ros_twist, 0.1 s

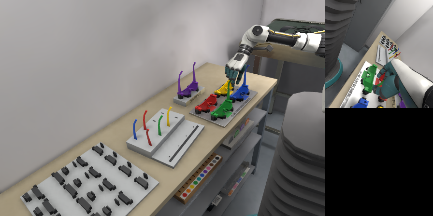R 379 -319 145, 4 13 -99, 25 96 14, 14, tips 15 27 124, 15 67 126, 6 44 72, -10 41 66, -21 39 59. Base. Camera 154 675 697, 45 -69 -56, -86 -50 -9

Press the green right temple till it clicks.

twist: {linear: {x: 0.004, y: -0.004, z: -0.003}, angular: {x: 0.00, y: 0.00, z: 0.00}}
gripper: {position: 0.014}
thumb: {thumb_x: 0.000, thumb_y: 0.000, thumb_z: 0.000}
index: {index_x: 0.000, index_y: 0.000, index_z: 0.000}
middle: {middle_x: 0.003, middle_y: -0.007, middle_z: 0.009}
ring: {ring_x: 0.000, ring_y: 0.000, ring_z: 0.000}
little: {little_x: 0.000, little_y: 0.000, little_z: 0.000}
cmd_vel: {linear: {x: 0.000, y: 0.000}, angular: {z: 0.00}}
